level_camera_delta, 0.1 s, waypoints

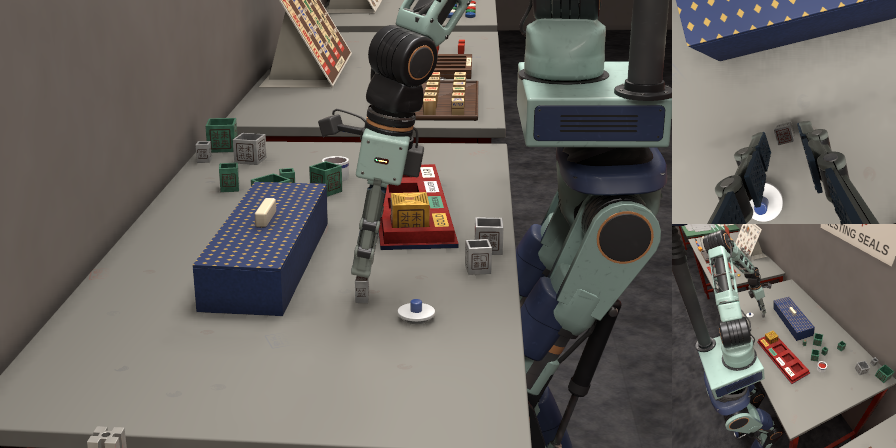R 24 545 1322, -19 98 1, 12 1 99, 32. Base. Camera 614, -1 35 94, 100 3 0

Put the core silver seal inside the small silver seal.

R498520500500502500500 B500501500
